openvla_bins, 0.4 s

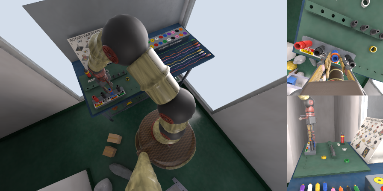R -272 -49 858, -1 41 91, 61 -72 33, 30. Camera 1736, 0 -42 -91

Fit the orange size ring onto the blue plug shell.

128 128 128 128 128 128 80
